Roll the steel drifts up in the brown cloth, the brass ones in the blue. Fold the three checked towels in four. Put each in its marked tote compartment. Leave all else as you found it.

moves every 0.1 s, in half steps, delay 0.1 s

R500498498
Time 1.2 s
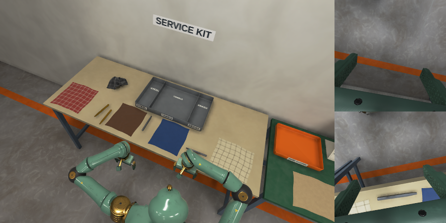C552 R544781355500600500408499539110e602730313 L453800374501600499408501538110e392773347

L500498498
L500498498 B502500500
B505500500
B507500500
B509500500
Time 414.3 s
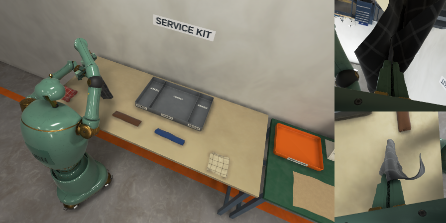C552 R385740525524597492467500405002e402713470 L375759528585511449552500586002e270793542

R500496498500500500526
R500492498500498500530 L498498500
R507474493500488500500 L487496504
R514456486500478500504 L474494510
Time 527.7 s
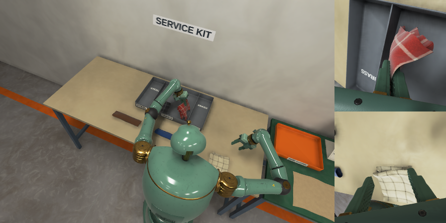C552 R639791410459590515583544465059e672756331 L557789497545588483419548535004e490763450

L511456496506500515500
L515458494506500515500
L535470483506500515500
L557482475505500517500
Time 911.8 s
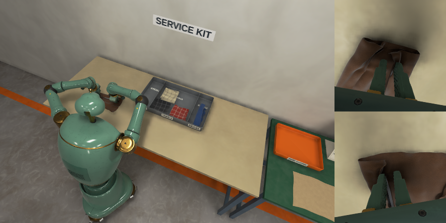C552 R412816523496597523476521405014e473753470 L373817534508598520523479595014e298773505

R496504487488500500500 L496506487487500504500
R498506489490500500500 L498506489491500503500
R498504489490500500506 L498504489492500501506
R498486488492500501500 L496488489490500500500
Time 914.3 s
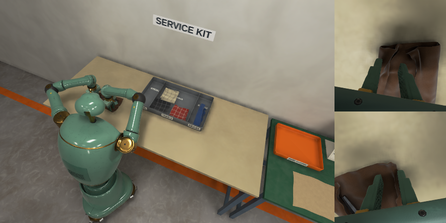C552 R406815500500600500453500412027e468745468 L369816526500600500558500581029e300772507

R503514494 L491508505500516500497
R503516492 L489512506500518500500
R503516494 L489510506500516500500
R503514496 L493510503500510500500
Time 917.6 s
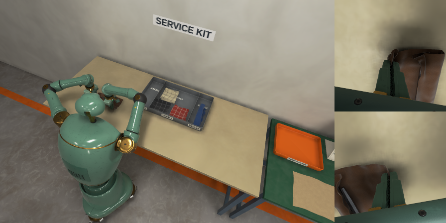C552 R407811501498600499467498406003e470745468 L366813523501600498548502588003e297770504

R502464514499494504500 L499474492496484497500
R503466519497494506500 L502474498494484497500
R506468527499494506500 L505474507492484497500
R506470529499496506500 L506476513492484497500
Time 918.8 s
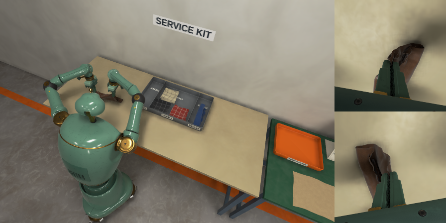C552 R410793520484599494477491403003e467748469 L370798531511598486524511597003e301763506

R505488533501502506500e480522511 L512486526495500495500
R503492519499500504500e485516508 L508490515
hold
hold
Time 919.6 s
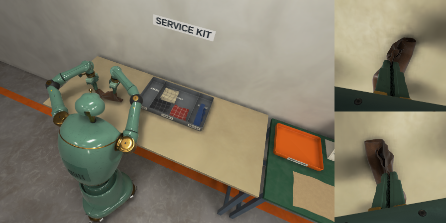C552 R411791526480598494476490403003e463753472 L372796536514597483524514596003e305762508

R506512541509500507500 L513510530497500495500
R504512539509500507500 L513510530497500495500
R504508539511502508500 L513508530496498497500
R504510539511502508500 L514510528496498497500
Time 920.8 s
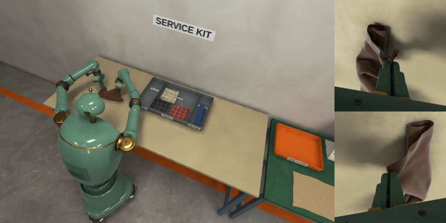C552 R414805549465593515476506403003e460767475 L380808553522595477524517595003e318770515

R498526510 L507520505500498498500
R498526510506500503500 L507520505500500498500
R498526510505500505500 L507520507
R500524510 L505520505500500498500
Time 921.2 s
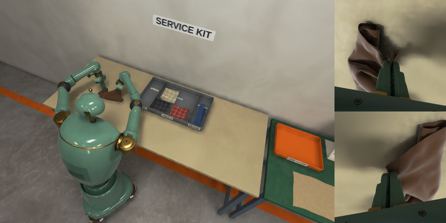C552 R414811551463591518476510403003e461771475 L382813555524594477524517596003e320773516

R499518506502500502500 L504518503
R498514502 L500512500
R500512500502500502500 L502510500
R500514500 L502510500
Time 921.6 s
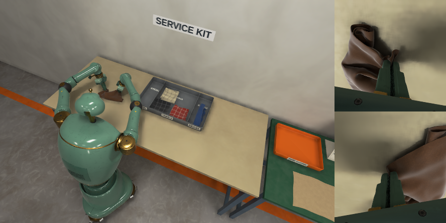C552 R414815553461590519476510403003e461774475 L383817556525594477524517596003e320775516

R500514500 L500510498
R498512500 L500510498
R498506498502500500500
hold
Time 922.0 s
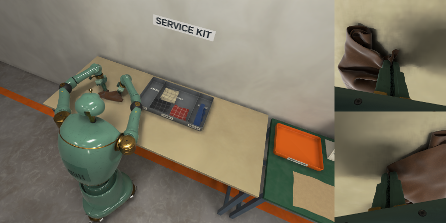C552 R413818553460590520476510403003e461776475 L383819556525594477524517596003e320777516

hold
hold
R502498498 L493500503499500504500
R504498499498500498500 L487500506501500506500
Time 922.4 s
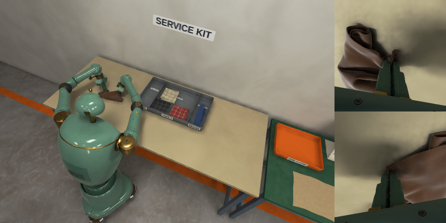C552 R414818553460589520476511404003e462777475 L383819556524594477524517596003e321777516

R506498499 L487498506503500507500
R504498499501500496500 L485496506503502509500
R506498499501500496500 L487498506501502508500
R506498499 L487498504501502506500
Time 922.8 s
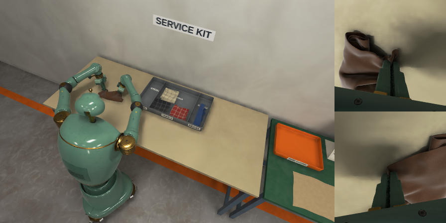C552 R415818553462590520476511404003e462776475 L380819558519596478524517596003e321776516

L491498503501500504500
R500498498
hold
hold
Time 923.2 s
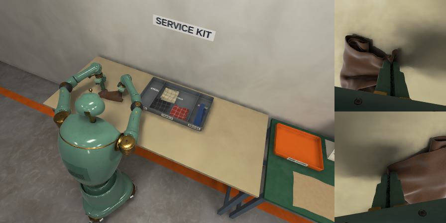C552 R415818553462591519476511403003e462776475 L379819558516596478523518596003e322775516

R500500500 L500500502502500502500
L499502506501502504500
R502502502 L498502510501502504500
R502502502500500500506 L498500510501500504505
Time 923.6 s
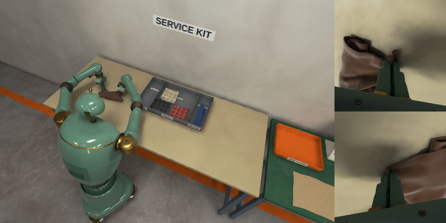C552 R416819553462591519476511403003e462776475 L378820559514597479524518595003e323775517

R500500502 L499500506504500503500
R500498502502500498506 L501500504506500503511
R502498502 L499500504506500503500
R504500503 L502500502506502503500
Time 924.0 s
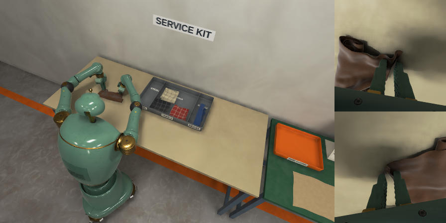C552 R416819554463591520476512404014e461776475 L378820561512598481523516596014e325775517

R503500509504500501500 L505500509508502503500
R501498516508500501500 L506500515510500504500
R503498519510500504500 L507500517510500502500
R503496517508500503506 L506496515510500502506
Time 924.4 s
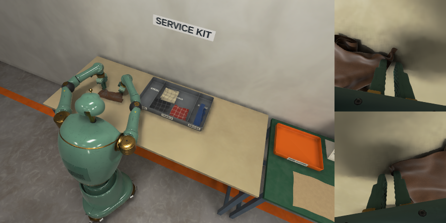C552 R416819556462590523476515404014e460776475 L379820564509599487524511597014e326775517

R506482503503500496500 L499482506510500502500
R506466489496500489506 L492466497508500501510
R507458483494502487500 L489458492506500501500
R508462477492502487511 L488460488504500501511
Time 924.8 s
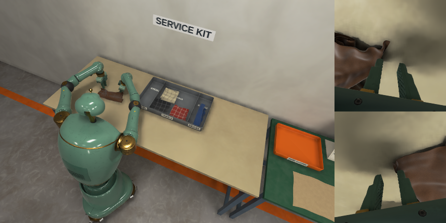C552 R418814556466591523477516404026e459774475 L379816565508599493524505597026e325773517

R514472460488502486500e520472499 L480470473504500501500
R518482438484502483512e545474497 L471480455504500501512
R520488426483502479500 L464484446
R520488424481502479511 L464484444502500500511
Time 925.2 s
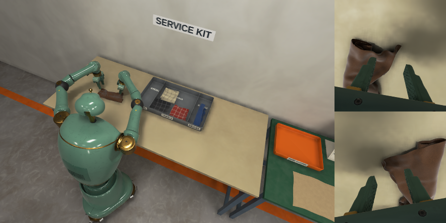C552 R421809547477596515477510403049e463768475 L374810558508600497524501597049e317770515

R520486426481502481500 L464486444
R519486430480502483500 L468486446500500498500
R513492456488500488500 L479492466
R503498482
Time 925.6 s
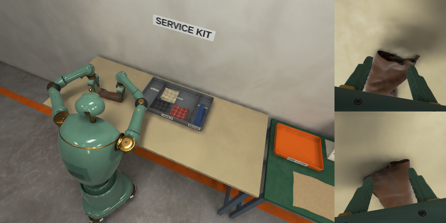C552 R424806532491599504476501403060e471763473 L367807547509600499524499597060e304769509

L500500498
hold
R501500496498500500497 L498500498500500502497
R506512491498502498500 L492512499501504504500
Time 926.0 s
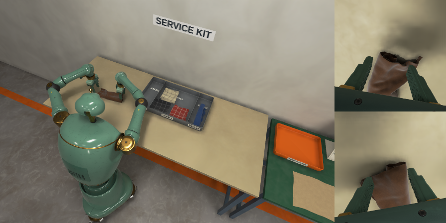C552 R425807531492600502476500403060e472762472 L366807546509600498524500597060e303769508

R511524483499506494500 L486524500503506505500
R515530480499508494500 L484530499501506506500
R513528480499506494500 L484528499501506506500
R508526487499504496500 L492526499501504504500
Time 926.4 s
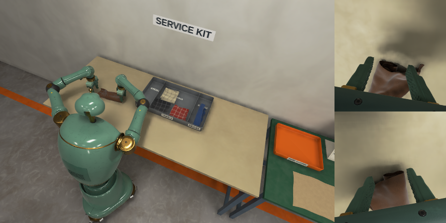C552 R427812528495600502472500404057e475764472 L364813547504600498528500596057e302771508

R501522494499502496500 L496522499501502504497
R500520498499500496500 L498522500501500504497
R500520500 L500520498
R500520500498500498497 L500520498502500502500
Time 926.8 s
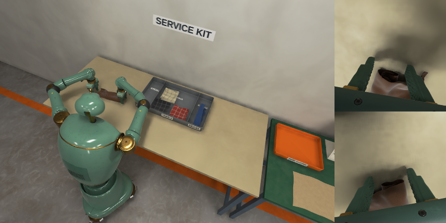C552 R428817527499600501471500404057e476766472 L363818547501600499529500596054e302773508

R498518498498500498497 L500518498
R492510499 L509512497
R486502502 L515502494
R483498505 L517498493
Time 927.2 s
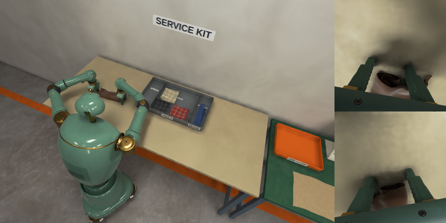C552 R427821527500600500471500404054e474768473 L364821546501600500529500596054e302775508

R481498505 L517498493
R481498503 L517498495
R481498503 L517498495
R483498503 L517498493
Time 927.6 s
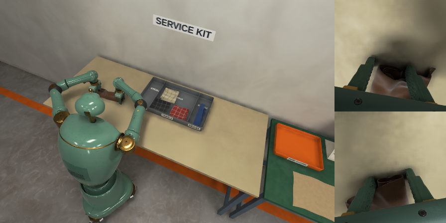C552 R423821528500600500471500404054e470768474 L368821545501600500529500596054e305775509

R483498503 L517498493
hold
hold
hold
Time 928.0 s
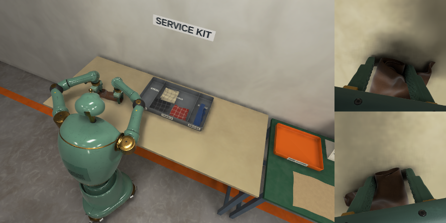C552 R420821529500600500471500404054e467768474 L370821544501600500529500596054e307775510

hold
R498500500500500500493 L500500498500500502493
hold
L500498500
R500498498
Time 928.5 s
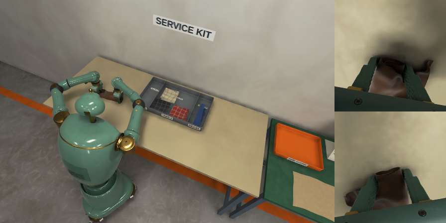C552 R420821529500600500471500404047e466768474 L371822544500600500529500596047e307774511

R500498498500500500492 L500498498500500500492
hold
hold
hold
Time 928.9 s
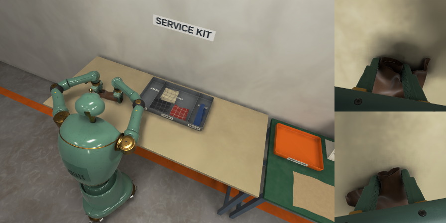C552 R420821529500600500471500404039e466768474 L371821544500600499529501596039e307774511

R500498498500500500490 L500500500502500500490
R500498498500500500490 L500500500502500500490
hold
hold
R500500500500500500494 L500498498500500498494
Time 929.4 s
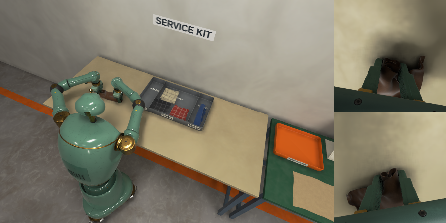C552 R420821529500600500471499404029e466768474 L371822544500600500529500596029e307774511

hold
L498498500500500500500
hold
R498498498502500500494 L500498498500500500494
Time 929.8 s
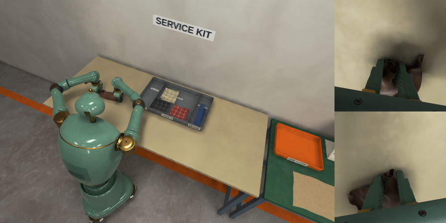C552 R420821529500600499471499404023e466768474 L370821544500600500529500596023e307775511

hold
hold
hold
R500498500500500498494 L500500500500500500493
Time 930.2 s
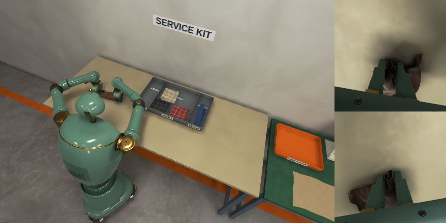C552 R420821529500600500471500404017e467768474 L371821544500600500529500596017e307775511

hold
R500498498500500500500
hold
R500500498500500500497 L498498498500500500496
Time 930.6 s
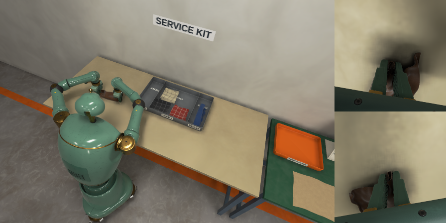C552 R420821529500600500471500404011e466768474 L371822544500600500529500596011e307775511

R500500500500500500497
hold
hold
R500498498500500500495
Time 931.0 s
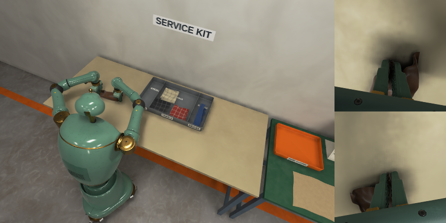C552 R420821529500600500471500404007e466768474 L371821544500600500529500596008e307775511

hold
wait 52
R500496498 L500496500
R498492500 L500492500
R498490500 L500490498
